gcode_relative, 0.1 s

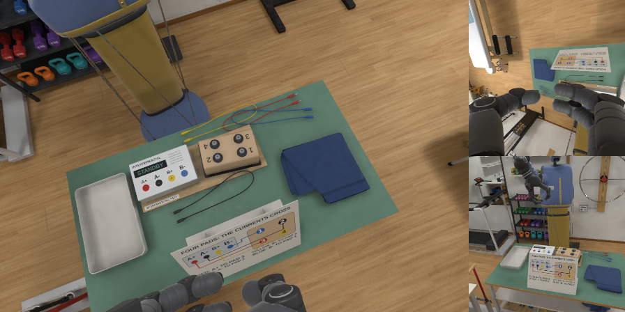R 1053 -26 764, 1 46 -89, -26 -86 -45, 21, tips 0 -23 158, 15 21 160, -15 21 160. Base. Camera 1007 9 1047, -27 13 -95, 52 86 -3

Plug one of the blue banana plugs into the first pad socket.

G91 G1 X0.0 Y0.0 Z0.0 A0.0 B0.0 C0.0 S21.5
M100 (base) 0.1 7.1 -0.3
